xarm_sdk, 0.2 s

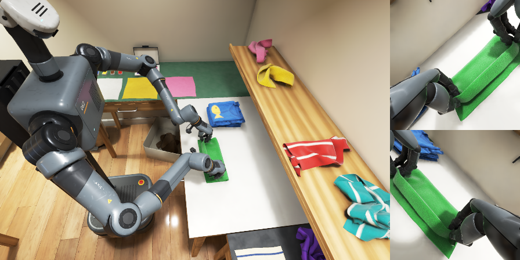R 613 -149 840, -5 0 -100, 97 23 -5, 0, tips 14 36 124, 24 51 125, 6 54 126, -13 48 121. L 602 66 838, -6 0 -100, -99 15 6, 0, tips 15 -40 123, 24 -57 123, 6 -56 127, -13 -50 121. Base. Camera 413 -574 1721, 13 63 -77, 99 -14 5
right.set_servo_cartesian([613.3, -149.3, 840.0, -177.1, -0.9, 103.4])
right.set_gripper_position(4)
right.move_thumb(14.2, 35.9, 123.8)
right.move_index(23.8, 51.3, 125.2)
right.move_middle(5.6, 54.4, 126.3)
right.move_ring(-12.6, 47.6, 121.2)
left.set_servo_cartesian([602.0, 65.6, 838.0, 176.8, -0.6, -98.3])
left.set_gripper_position(2)
left.move_thumb(15.4, -39.6, 123.5)
left.move_index(24.4, -56.5, 123.3)
left.move_middle(5.6, -56.2, 126.6)
left.move_ring(-12.8, -50.2, 120.8)
base.move(0.0, 0.0, 0.0)

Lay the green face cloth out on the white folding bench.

right.set_servo_cartesian([613.6, -149.4, 841.0, -177.2, -0.9, 103.5])
right.set_gripper_position(0)
right.move_thumb(22.0, 76.3, 102.5)
right.move_index(22.0, 27.1, 112.7)
right.move_middle(5.6, 39.3, 117.8)
right.move_ring(-12.1, 47.5, 121.2)
left.set_servo_cartesian([601.8, 66.1, 838.4, 176.9, -0.6, -98.4])
left.set_gripper_position(0)
left.move_thumb(22.7, -76.7, 103.2)
left.move_index(23.4, -39.3, 114.9)
left.move_middle(5.6, -40.2, 118.7)
left.move_ring(-12.7, -50.2, 120.8)
